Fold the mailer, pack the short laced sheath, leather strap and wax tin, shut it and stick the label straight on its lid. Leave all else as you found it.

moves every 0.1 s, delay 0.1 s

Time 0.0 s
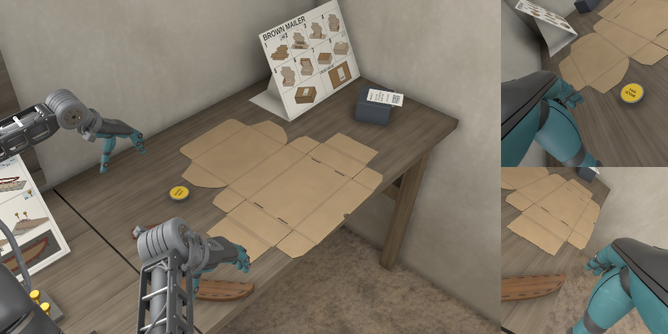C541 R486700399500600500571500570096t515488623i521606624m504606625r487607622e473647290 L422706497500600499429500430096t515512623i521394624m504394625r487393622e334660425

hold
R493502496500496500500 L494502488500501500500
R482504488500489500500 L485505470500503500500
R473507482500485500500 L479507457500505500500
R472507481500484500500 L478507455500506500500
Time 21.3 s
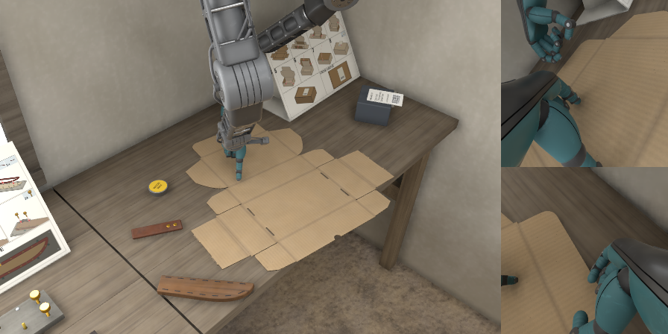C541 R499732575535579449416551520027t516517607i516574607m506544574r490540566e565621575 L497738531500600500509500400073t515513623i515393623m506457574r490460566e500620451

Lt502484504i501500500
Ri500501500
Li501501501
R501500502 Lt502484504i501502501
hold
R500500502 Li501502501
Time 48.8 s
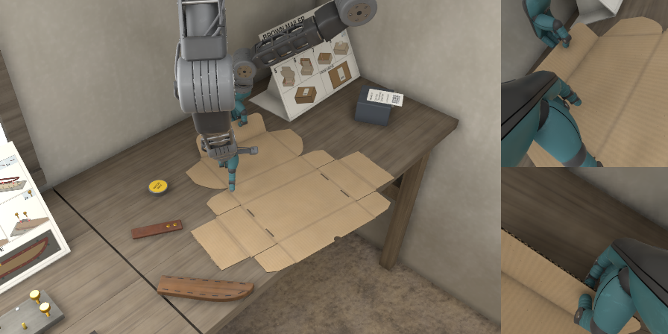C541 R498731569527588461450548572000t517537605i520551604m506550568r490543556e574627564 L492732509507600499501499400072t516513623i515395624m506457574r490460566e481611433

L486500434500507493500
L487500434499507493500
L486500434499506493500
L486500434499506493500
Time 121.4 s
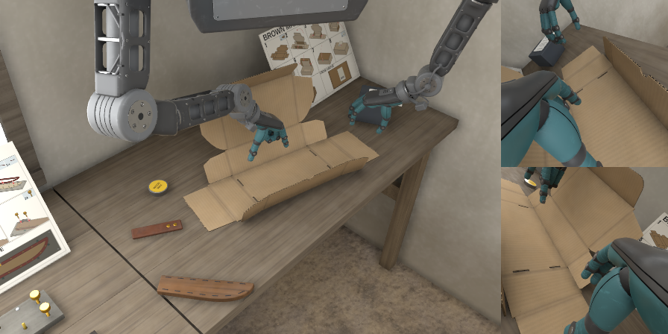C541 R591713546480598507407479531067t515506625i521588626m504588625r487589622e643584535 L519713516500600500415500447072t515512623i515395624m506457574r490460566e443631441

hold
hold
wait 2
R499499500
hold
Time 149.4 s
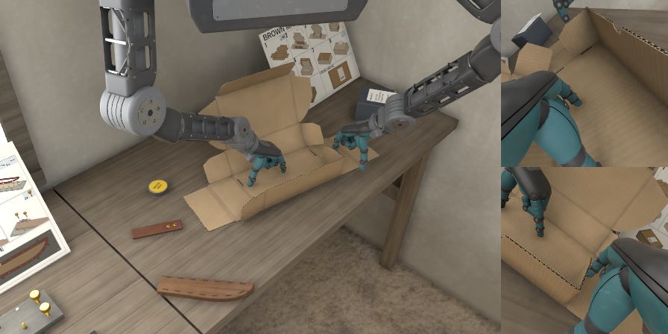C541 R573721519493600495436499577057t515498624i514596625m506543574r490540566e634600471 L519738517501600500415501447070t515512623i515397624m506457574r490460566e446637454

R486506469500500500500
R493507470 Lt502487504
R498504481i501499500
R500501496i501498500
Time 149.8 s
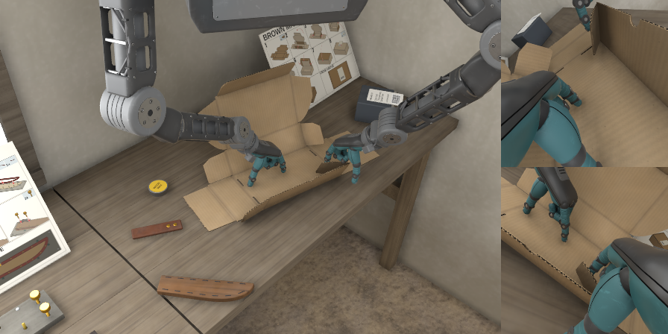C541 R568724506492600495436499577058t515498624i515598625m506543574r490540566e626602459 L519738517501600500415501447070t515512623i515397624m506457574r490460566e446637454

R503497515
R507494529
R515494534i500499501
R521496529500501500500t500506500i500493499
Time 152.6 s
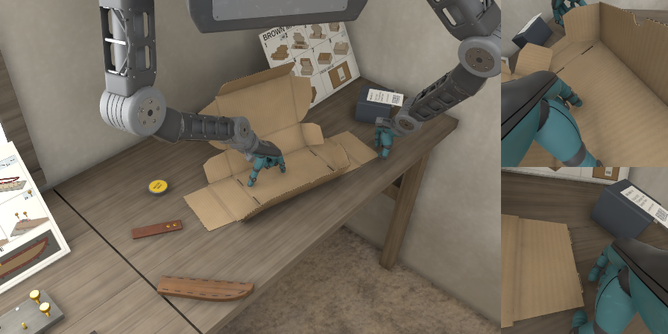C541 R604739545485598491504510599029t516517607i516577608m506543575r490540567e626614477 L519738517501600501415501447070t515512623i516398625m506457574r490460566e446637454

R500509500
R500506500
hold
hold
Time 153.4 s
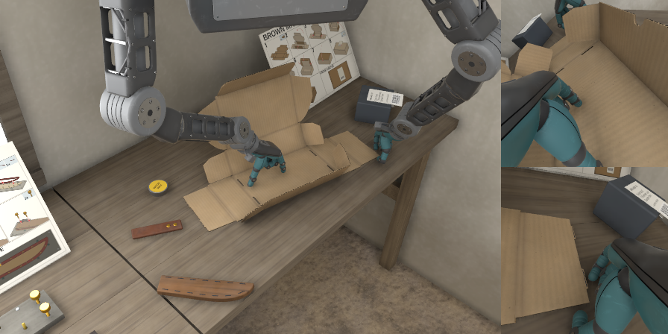C541 R603741545485599492504509599029t516517607i516577607m506543575r490540567e623617477 L519738517501600501415501447070t515512623i515398625m506457574r490460566e446637454

R490501493498500501500
R492502495497500504500i500500502
R493502497495499508500i500498501
R493501497492499512500i500497501
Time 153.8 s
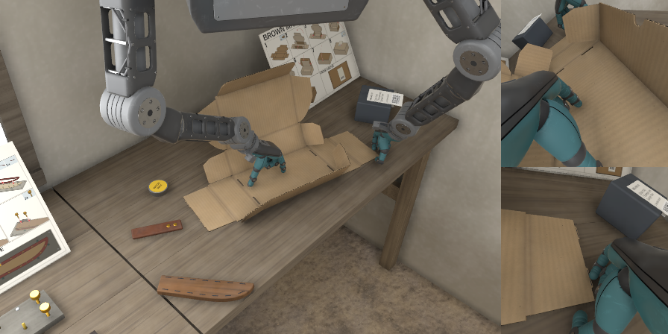C541 R602741543482598489505512599030t516517607i516580607m506543575r490540567e623617476 L519738517502600501415502447070t515513623i515399625m506457574r490460566e445637454

R494497498491499514500
R494494498491499514500i501496502 Lt502488503
R495491498491499514500i501495501 Li502508502
R495489498491499513500i501494500
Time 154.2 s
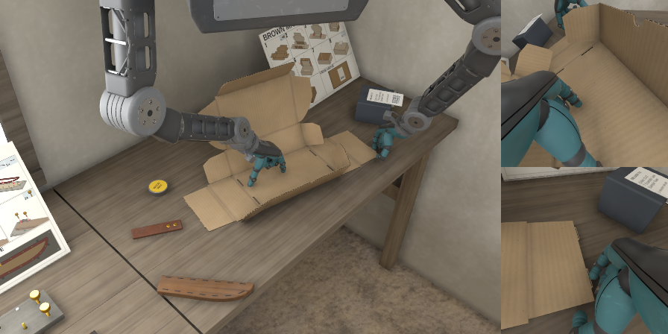C541 R602739543464591479502524597031t516517607i515581609m506543575r490540567e635610492 L519738517502600501415502447070t515513623i515399625m506457574r490460566e445637454

R495489497493499510500i501494499
R495490496496499506500i501494499
R495490495497499504500i501495499
R494489494i501495499 Lt501487503
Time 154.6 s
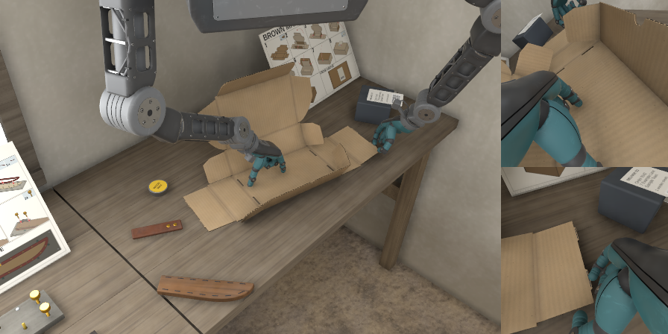C541 R601734543454584472499531595029t516517607i516578608m506543575r490540567e640604505 L519738517501600501415502447070t516513623i516398625m506457574r490460566e445637454

R493489494i501495499
R493490494 Li500509502
hold
R496499495 Lt501488503
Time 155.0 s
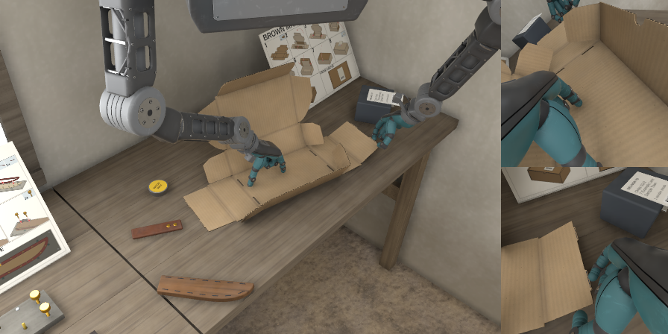C541 R600729543453584471498532595029t516517607i516577607m506543575r490540567e643599505 L519738517501600501415502447070t515512623i516398625m506457574r490460566e445637454

Lt500489503i500510502
hold
Lt501490502
R495499495500499499500 Li501510502
R491493492503499494500
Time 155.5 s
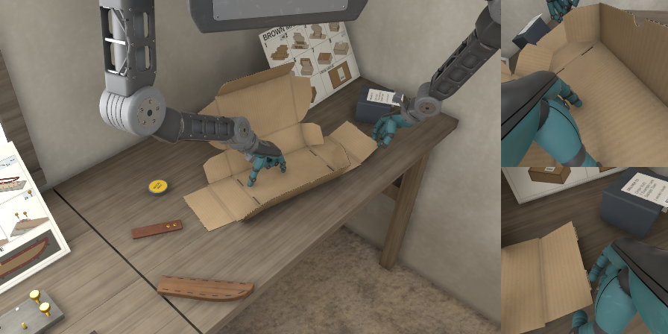C541 R600729543453584471498532595029t516517607i516577607m506543575r490540567e643599505 L519738517502600501415502447071t515513623i515398625m506457574r490460566e445637454

R487486490506499490500
R485484488508499488500
R485485488508499487500e485504442 Lt500491502
R485486487507499488500i501498500
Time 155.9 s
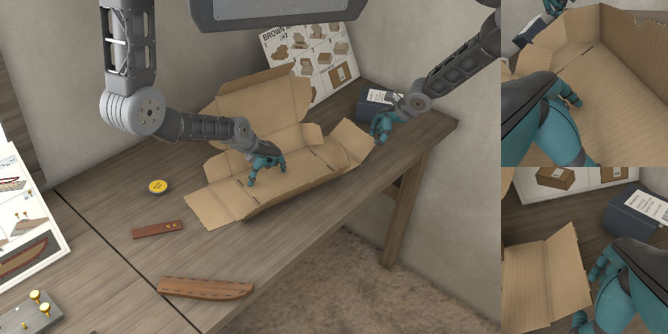C541 R596724541465591478501524597028t516517607i516576607m506543575r490540567e642599488 L519738517502600501415502447070t515513622i515398625m506457574r490460566e445637454

R485489488507500489500i500498500
R488499490503500495500i500499500 Lt500492502
R492509493499499501500
R498514498497494507500 Lt500493502
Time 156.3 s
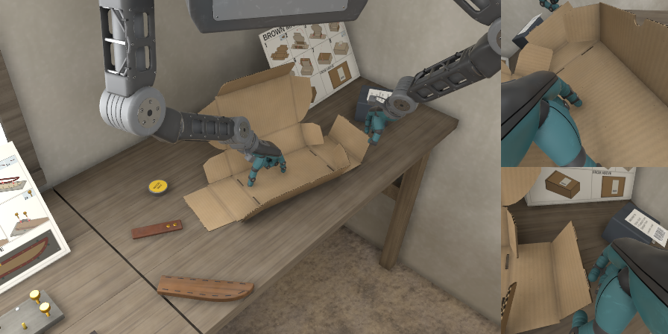C541 R591720537478597486503515599028t516517607i516576607m506543575r490540567e634601470 L519738517501600500415501447070t515512623i515398624m506457574r490460566e446637454

R500517498496488512500
R504515501496483513500i500500501
R505514501497480514500 Lt501493501
R506515500497480514500i500501500e503505557 Lt501493501
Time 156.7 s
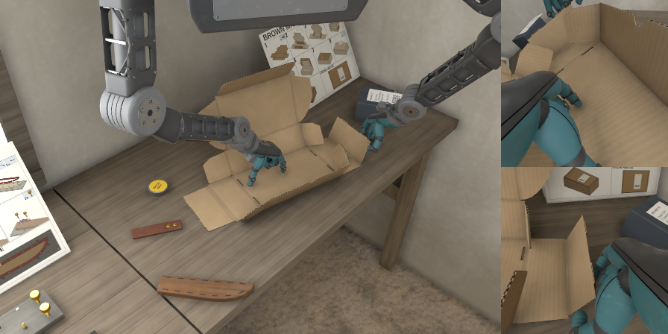C541 R591726536467592477485519597028t516517607i516576608m506543574r490540567e640601488 L519738517502600501415502447070t515513622i515399625m506457574r490460566e445637454

R505516500496481514500e493514543 Lt501494501
R501518497495482514500e484523533
R498519497496482513500i500501500 Lt500495501
R495519496498486511500 Lt500496501
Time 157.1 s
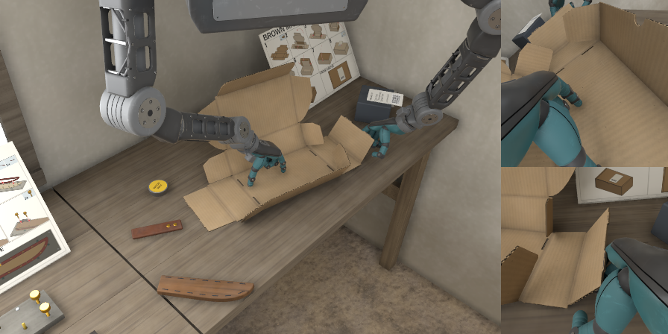C541 R592733536457582462454517587028t516517607i516577608m506543575r490540567e638607508 L519738517501600501415501447070t515512622i516398624m506457574r490460566e446637454

R492518495499491508500
R489512492500496505500
R486505491
R486501489
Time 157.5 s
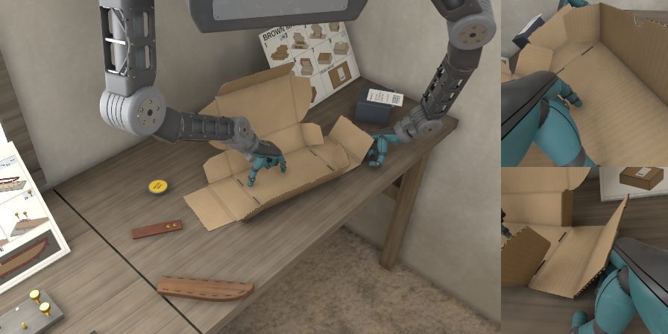C541 R589740534453576454440511579029t516517607i516577608m506543575r490540566e628618512 L519738517502600501415502447070t515513622i516398625m506457574r490460566e446637454

R485500489500500499500
R486492490504500496500 Li500510502
R487482491509501492500t499497503i499503503r500500499
R487477489513502489500
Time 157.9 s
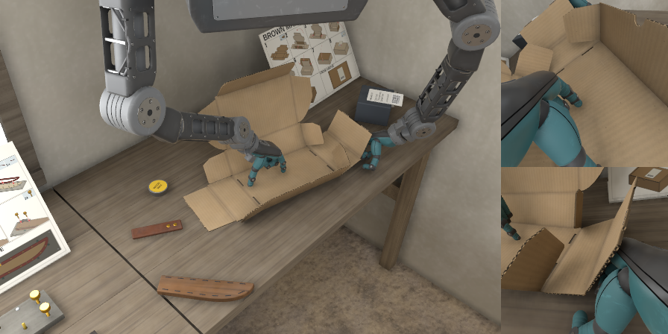C541 R584738531455578457441510580029t516517607i516578608m506543575r490540567e631615509 L519738517502600501415502447070t515513622i515399625m506457574r490460566e445637454

R487478489515501488500t499496504i499505506
R487479491518495488500t500494510i500512516
R487481497520490490500t500494510i500508512
R483485508515491492500t500490511i503505509r500500501
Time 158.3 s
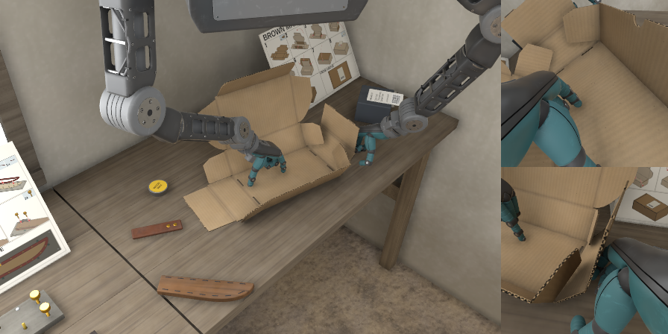C541 R579730528469592475441502581039t515511613i514587619m506543575r490540566e639605496 L519738517502600501415502447070t515513622i515399625m506457574r490460566e445637454

R479489519508494494500i503498503
R477493527504499496500t501488503i503507500
R479496526502503497500t500490501 Lt501495501i501510503
R484497516501506499500i501508499
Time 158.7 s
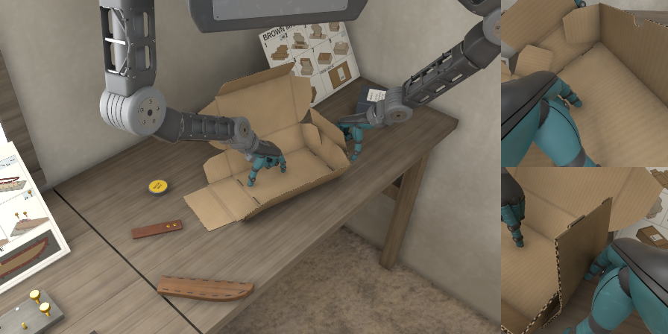C541 R572725535480597487435497576052t515500624i516591627m506543575r490540566e638606494 L519738517502600501415502447070t515513622i515399625m506457574r490460566e445637454

R490496506502508500500t499496500i501506499 Li501510502
R494497499503509501500t500495499i501507498 Li501510502
R495497499503509501500i501506498 Li501509502
R496496499505506502500i501507497
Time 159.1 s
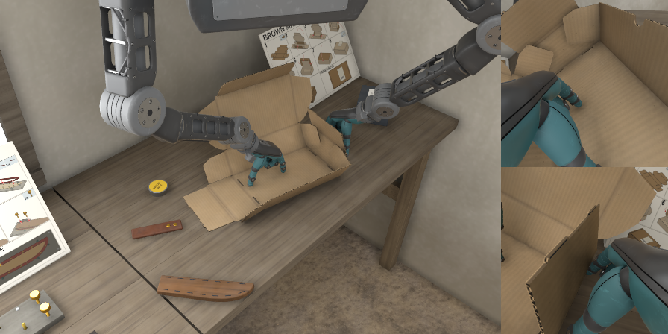C541 R567724540479598492444495582065t515491624i516599626m506543575r490540566e635609488 L519738517501600501415502447070t515512622i515399625m506457574r490460566e445637454

R498496499507501504500i501508497 Lt501496500i501510502
R500496499508499505500i500508497
R500495500508499505500i500508497
R500497498505499504500i500508497
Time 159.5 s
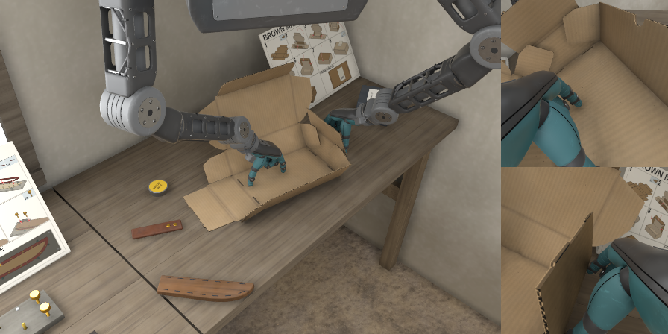C541 R566722541474597502448484584070t515488623i516603625m506543575r490540566e630611477 L519738517501600501415502447070t515513622i515398625m506457574r490460566e445637454

Lt501495501
R500500500
hold
hold
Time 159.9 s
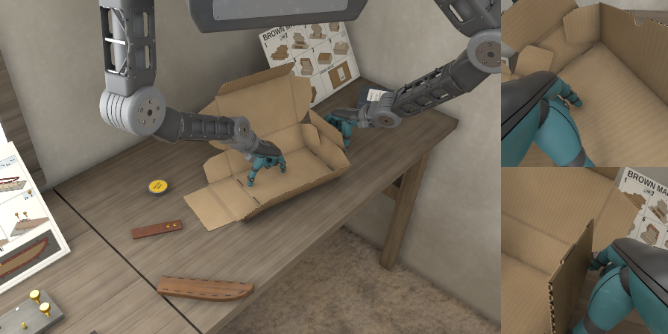C541 R565721540471595506448479583072t515488623i515608623m506543575r490540566e628611474 L519738517501600501415502447070t515513622i516398625m506457574r490460566e445637454

Ri501501499
hold
Ri501500500
Ri500501499
Lt500495501
Ri500501499
hold
hold
Ri501503499
hold
hold
hold
hold
hold
hold
Ri502502499
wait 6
Ri500501500
Ri501501500m500500505r500500501
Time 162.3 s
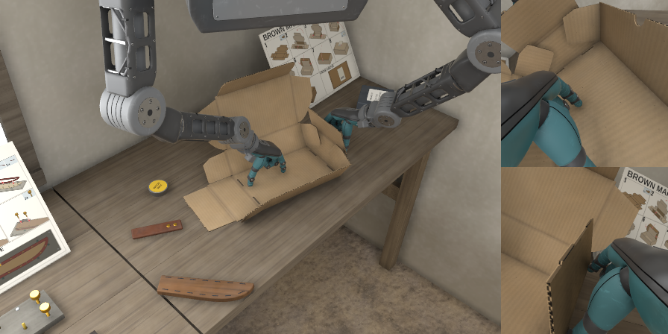C541 R565721541471595506448479583071t515488623i516605624m506543575r490540566e628611474 L519738517501600501415502447070t515513622i516398625m506457574r490460566e446637454

Ri503501500m499504522r500498515
Rm498527543r498512540
Rm498550542r497550552 Li500510503
Ri503500500m499557524r497565536
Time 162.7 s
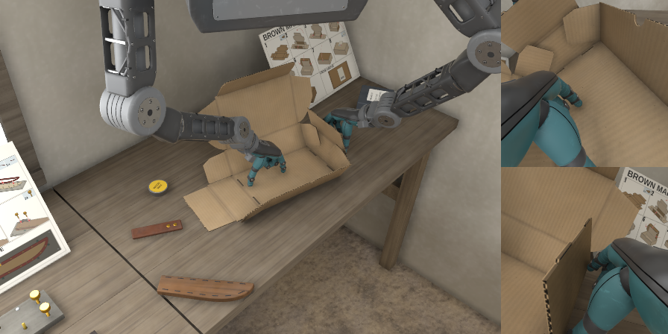C541 R565721540471595506448479583079t515488623i517606624m504557611r489544598e628611474 L519738517501600501415502447070t515513622i515398625m506457574r490460566e446637454

Rm500533506r500551512 Li500510502
Ri503500500m500517500r501520499
Ri503501500r500508499 Li500507502
R499500498501499500500t500506501i503495501m500497500r500497499 Li500505501
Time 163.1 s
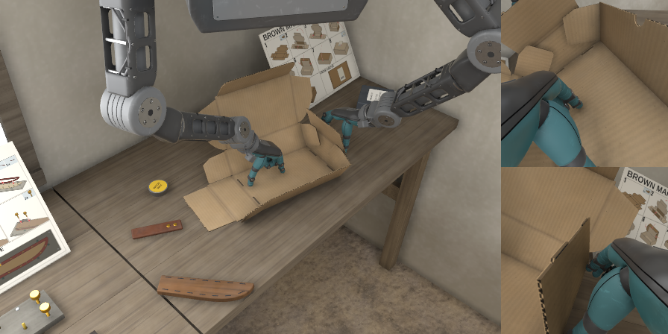C541 R566721541471595506448479583096t515488623i519604625m504604625r488603622e628611474 L519738517501600501415501447069t515513622i515401626m506457574r490460566e446637454

R499497496507496504500t500510502i502497501m500496500 Li500504501
R499494494514493509500t500517503i501492502m500494500 Li500503501
R499493492517491511500t500501500i501498500m500498500e483508484 Li500501500
R498493493517490510500t500502499i501495500m500495500r500494500 Li501501500
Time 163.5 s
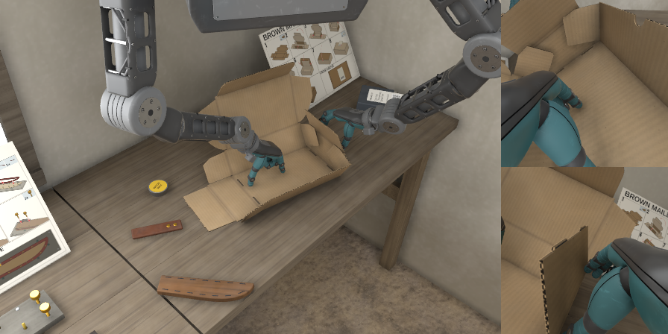C541 R565719539462591517445463575084t515501626i520599626m504600625r488600621e625612471 L519738517501600500415501447069t515512622i515400625m506457574r490460566e446637454

R498495495514486509500m500495500 Li501500500
R497497497511481508500i501496500m500495500r500495500 Li501499500
R497498497509478506500t500502500i500499500m500499500 Li501498500
R496499496508476504500t500509501i500495501m500498500r500495500 Lt501496500
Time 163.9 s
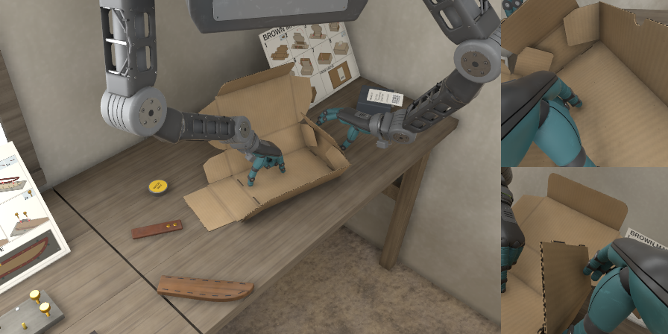C541 R563716538446581523436442551080t515500624i520595625m504595625r488594621e623616473 L519738517501600500415501447069t515511622i515398625m506457574r490460566e446637454

R496500498507475502500t500516501i500491501m500496500 Li500498499
R495501499505474499500t501522499i501487501m500493500 Li500498499
R495501499504474496500t501519498i501488500m500493500r500497500 Lt501497501i500498499
R495501499503474494500t500512498i501489499m500492500r500493500 Li500497499
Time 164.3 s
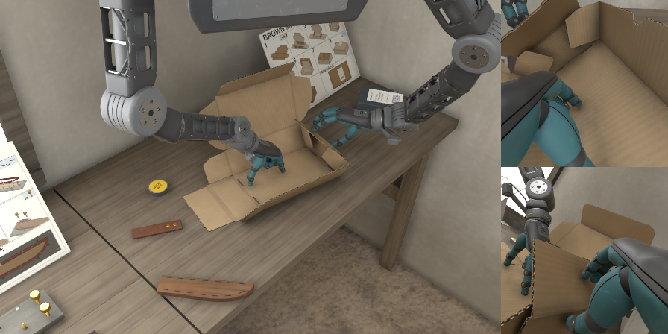C541 R561716536439578509424438518053t516519625i520586626m504589625r488590621e626618487 L518738517500600500415500447069t515511622i515397625m506457574r490460566e446637453

R496502499502475492500t500511497i500488498m500490499r500492500 Li500496499
R496502499503475492500t499487501i501498499m500495500 Li500495498
R499502498502475494500m500498500
R501502497501476495500 Li500496498
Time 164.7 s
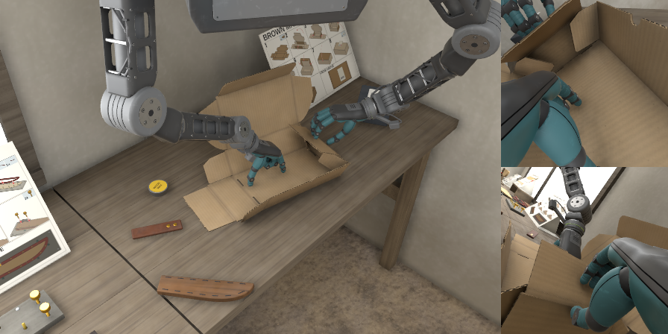C541 R559717535447584491417446485042t516522624i520578625m504580625r488582621e630617501 L518738517500600500415500447069t516510622i515396624m506457574r490460566e446637453

R502502497501477495500i501502500
R502502496501478495500t500499500i501501501 Li500497499
R501501497501486496500
hold
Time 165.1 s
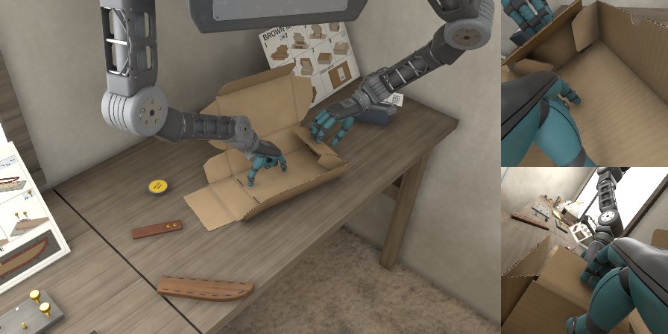C541 R561717534459588477423452457053t515513624i521582625m504581625r488581621e628618513 L518738517499600499415499447071t516511622i515393623m506457574r490460566e446637453

Ri500498500 Li500501500
R499501499 Li500502500
Li501504501
Ri500498500m500500501 Li501506502
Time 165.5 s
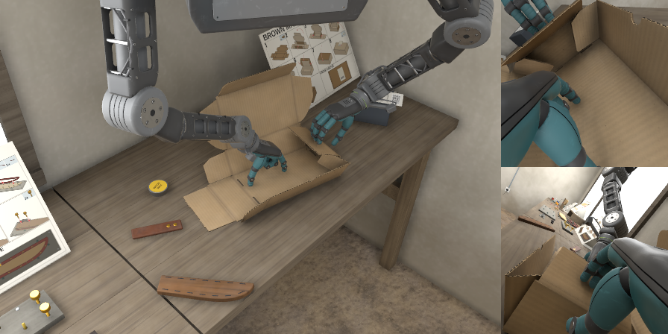C541 R561717534460588476423453456053t515513624i521582626m504580625r488581621e628617514 L518738517499600499415499447071t516511622i515393622m506457574r490460566e447637453

Ri500497500 Li501508503
Li501510504
Li501512504
Ri500501500 Li501513504
Ri500501500 Li501514503
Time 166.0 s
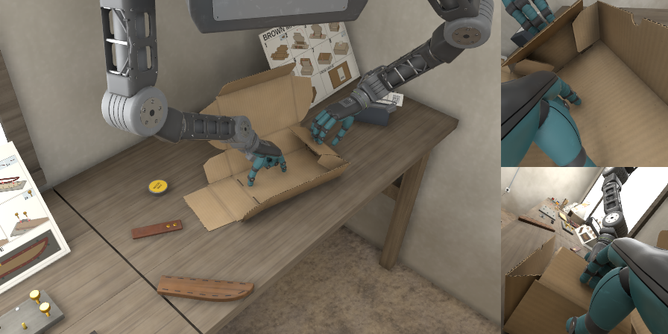C541 R561717534460588476424453456052t515513624i521579626m504581625r488581621e628617514 L519738517500600500415500447071t516512622i515395624m506457574r490460566e446637454

hold
hold
L496509495500501501500
Rm501499500
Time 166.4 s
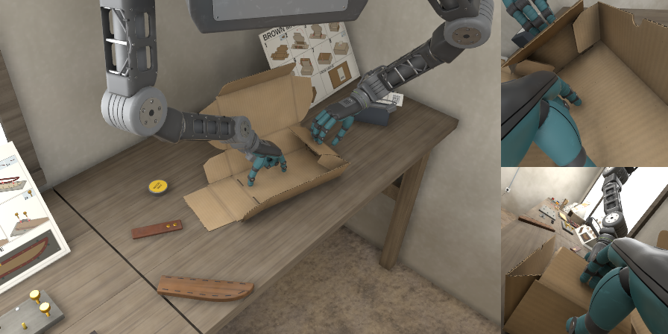C541 R561717534460588476424453456052t515513624i521580626m504581625r488581621e628617514 L519738517501600500415501447072t516513622i515396624m506457574r490460566e446637454

hold
hold
Rm500499500
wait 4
Lt499495501
hold
Ri500500499
L495499493
L494479488
Rm500498500 L495460485t499499501i500508502
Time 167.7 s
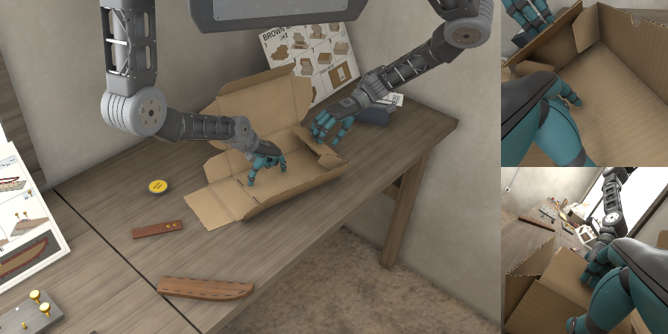C541 R561717534460588476423453456052t515513624i521580625m504581625r488581621e628617514 L518737517500600500415501448066t516510622i516401625m506457574r490460566e446637453

L499453485t499502501i499492499
Ri500500501 L505461479t500503500i499488497
L516475467t500502500i500489497
L524486459e522479466
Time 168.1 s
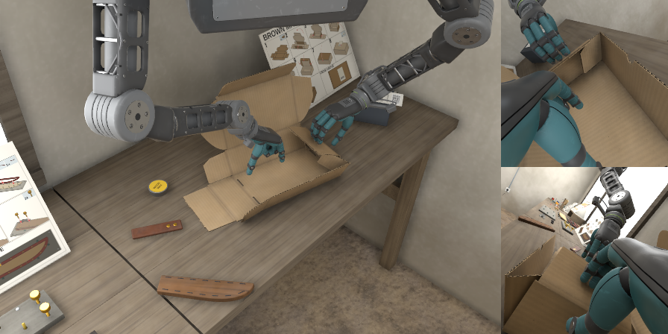C541 R561717534460588476424453456052t515513624i521580625m504580625r488581621e628617514 L518720509500600500415500448068t515511623i515399625m506457574r490460566e443631439

L528489456t500501500e525477467
L527494456e517481476
L526504457e512487485
Rm500500501 L521515466e510496496
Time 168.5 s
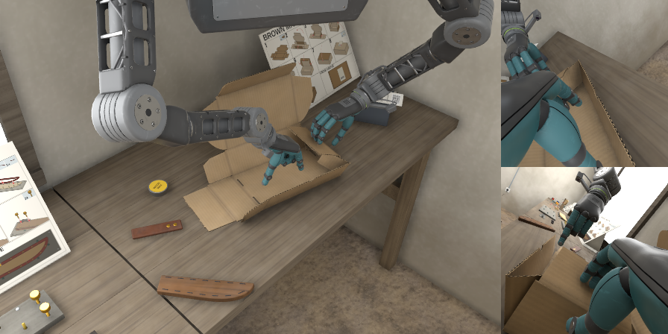C541 R561717533460588476423453456052t515513624i521581626m504580625r488581621e628617514 L529715491500600500415500448071t515512623i516397625m506457574r490460566e451622426

L511527483e508506507
L500528500e503512514
L493516511e494512514
L489504515e489509511
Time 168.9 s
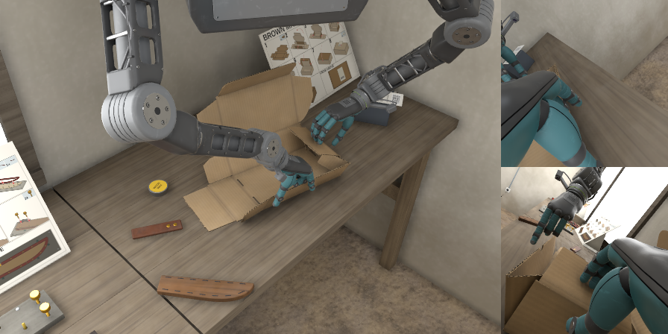C541 R561717533460588476423453456052t515513624i521580626m504580626r488581621e628617514 L535724482500600501415500448071t515512623i516397625m506457574r490460566e454623428

L489500515e489507509
L492500513e491506508
L493500513i499497499e492505508
L494500510i499496498e494504506
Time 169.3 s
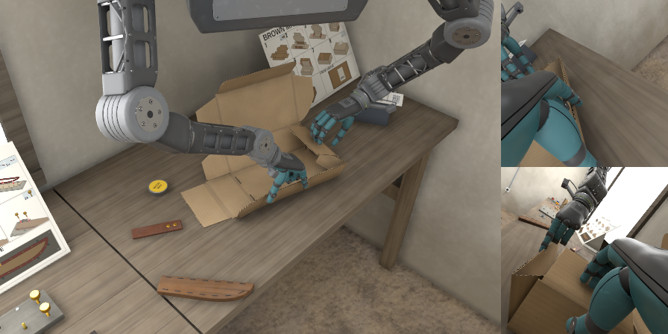C541 R561717533460588476423453456052t515513624i521580626m504580626r488581621e628617514 L531725488500600500415500448070t515512623i516398625m506457574r490460566e450626432

Rm501500500 L497500505500499500500i498495498e497502503
L501496498t500490501i499504500e500498497
R499501499500500500500 L503488492i499505501e502492489
Rm500501500 L497478486i500507501
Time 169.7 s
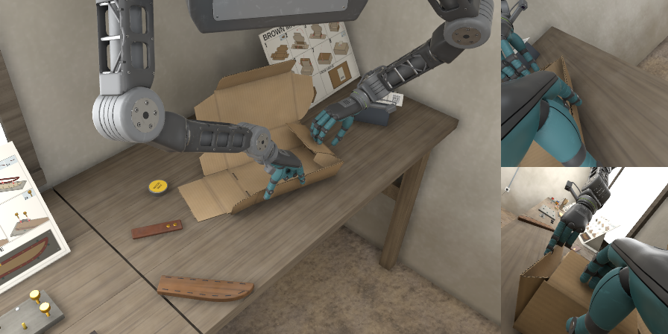C541 R561717534460588476423453456052t515513624i521580626m504580626r488581621e628617514 L529724490500600500415500447068t515510624i515397624m506457574r490460566e448627433

R499501499 L484468484t500492502i500511502m500500499r500500499
L471467490500500499500t500500501i500502500m500499500r501500500
L461475500502500497500t500501500r501500500
L455485508503500496500r500500501
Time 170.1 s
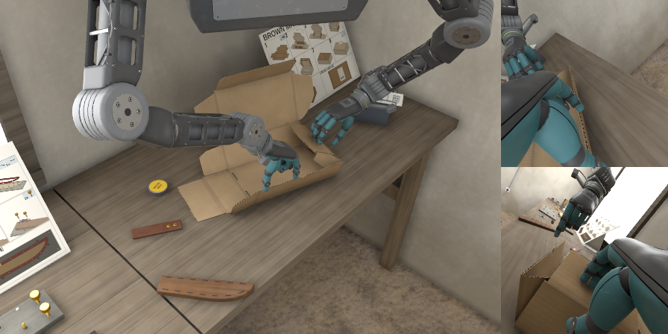C541 R561717533460588476424453456052t515513624i521580626m504580625r488581621e628617514 L523712485501600500415501447053t515500625i515407626m506456574r490460566e441620425

L451491512504500495500r499500500
L450494515504500493500m500501500
L449496516504500493500
L449496516504500494500
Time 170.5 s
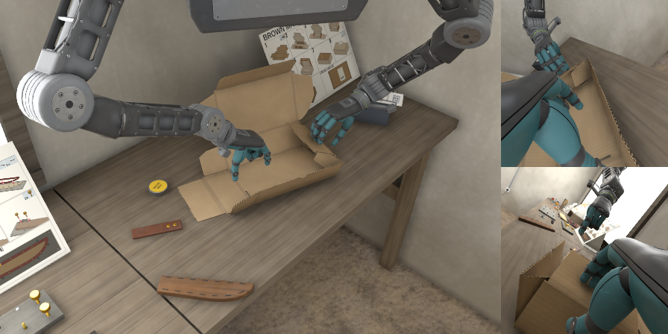C541 R561717533460588476424453456052t515513624i521580626m504580625r488581621e628617514 L503707490509599506415510448057t515502625i515404625m506456574r490460566e416615430

L449495515504500494500
L458496513503500495500
L478498507502500497500
L496500501
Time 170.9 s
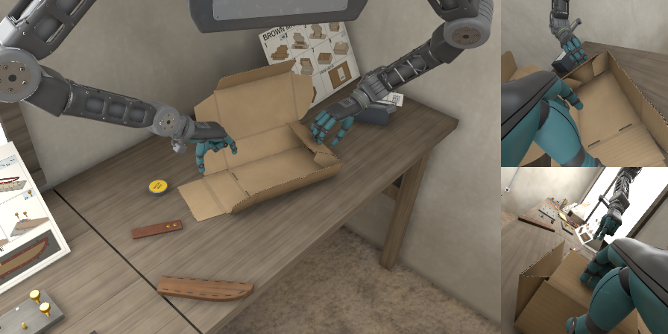C541 R561717533460588476424453456052t515513624i521580626m504580625r488581621e628617514 L483705497517598511417521448057t515502625i515404625m506457574r490460566e394607442

Rm499500500
hold
L491500502501500499500
L471498509502500496500
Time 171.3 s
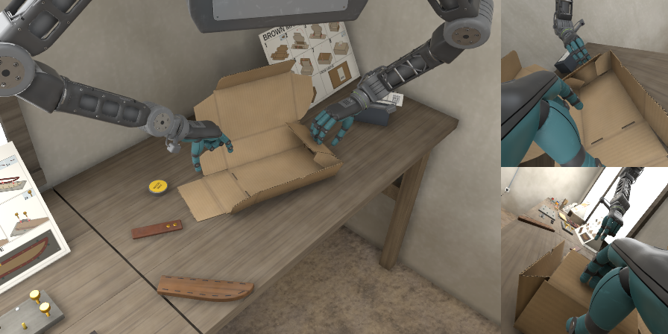C541 R561717533460588476424453456052t515513624i521580626m504581625r488581621e628617514 L482705497518598512417522449057t515502625i515404625m506457574r490460566e393606444

L454496514503500494500
L447495516504500494500
Rm500500501 L453498519504500494500
L463506529
